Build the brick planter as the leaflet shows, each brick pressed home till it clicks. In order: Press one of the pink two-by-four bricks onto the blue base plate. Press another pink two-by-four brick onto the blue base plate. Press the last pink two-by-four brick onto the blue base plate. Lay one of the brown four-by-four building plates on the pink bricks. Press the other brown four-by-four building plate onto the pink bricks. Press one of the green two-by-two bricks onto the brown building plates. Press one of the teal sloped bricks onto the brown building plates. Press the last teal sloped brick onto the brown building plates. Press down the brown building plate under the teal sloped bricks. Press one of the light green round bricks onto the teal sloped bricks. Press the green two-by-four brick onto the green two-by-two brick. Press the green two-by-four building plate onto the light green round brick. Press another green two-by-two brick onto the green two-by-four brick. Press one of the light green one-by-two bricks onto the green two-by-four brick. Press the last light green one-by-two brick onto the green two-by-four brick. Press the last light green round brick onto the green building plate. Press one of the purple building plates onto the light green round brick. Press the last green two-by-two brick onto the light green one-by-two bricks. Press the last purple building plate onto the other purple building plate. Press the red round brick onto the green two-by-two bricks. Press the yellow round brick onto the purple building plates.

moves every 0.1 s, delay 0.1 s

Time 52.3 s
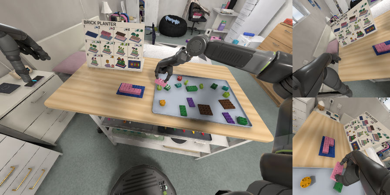C551 R521587356494599491415500553020t515524625i515574625m507545566r490542559l478541553e607538298 L416546315501600500522500402096t515512623i521394624m504394625r487393622l472396602e377549251 E489540

R445507505500481500500t501513497i501487498m500500498e452506530
R446509504501481500500t501514497i502485497r500501498e450508527
R452509503501483500500t501516496i502484497e454509521
R461509502500485501500m500501499l500500499e459511516
R474510502500489501500
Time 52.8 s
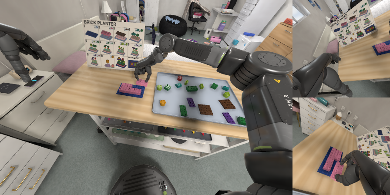C551 R495591357498599490403500524020t515525625i515574626m507545564r490543556l478541552e584541311 L416546315501600500522500402096t515512623i521394624m504394625r487393622l472396602e377549251 E489540

R484509501501493501500
R493506500501497500500
Rt501511498i501488498
Rt500508498i500492498m500499500
Rm500499501r500499501l501500501
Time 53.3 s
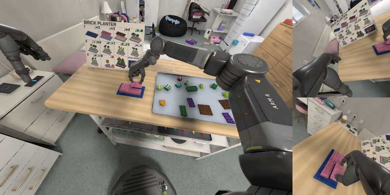C551 R489595358498599490401500515020t515525625i515574626m507545563r490543556l478541551e575545315 L416546315501600500522500402096t515512623i521394624m504394625r487393622l472396602e377550251 E489540

Rm500499502r500499502l501500502
hold
R502500499
R502503499
R502507499
